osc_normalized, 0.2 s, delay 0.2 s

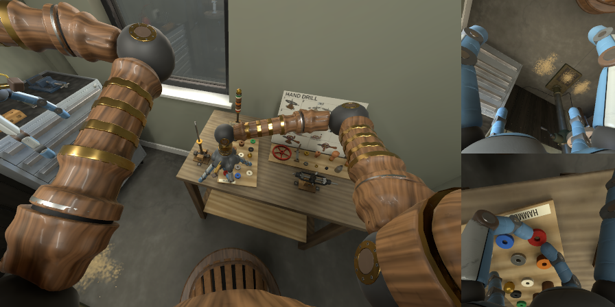R 563 -32 24, 0 0 -100, 96 26 0, 25, tips 0 -25 162, 136 0 166, 0 20 162, -136 0 166. L 490 532 427, 5 1 -100, -56 -83 -4, 195, tips 0 110 179, 110 0 179, 0 -110 179, -110 0 179. Camera 113 -8 760, 61 -7 -79, -10 -99 0

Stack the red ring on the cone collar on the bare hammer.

[0.036, 0.031, 0.265, 0.000, 0.000, 0.000, 0.90, 0.000, 0.008, -0.002, -0.031, 0.000, 0.017, 0.000, -0.013, -0.008, 0.031, 0.000, 0.017, 0.000, 0.000, 0.000, 0.000, 0.000, 0.000, -1.00, 0.000, 0.000, 0.000, 0.000, 0.000, 0.000, 0.000, 0.000, 0.000, 0.000, 0.000, 0.000]
